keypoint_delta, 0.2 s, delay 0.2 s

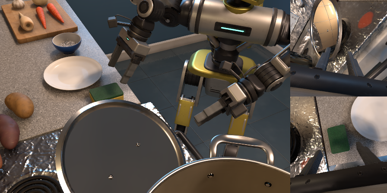R -65 541 748, -44 87 -23, -45 0 89, 86. L 161 553 559, -83 45 -32, 22 80 55, 40. Camera 638, 2 65 76, 100 -3 0

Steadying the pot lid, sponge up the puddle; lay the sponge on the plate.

R490520495499499499499499499 L480510492501501499502501499
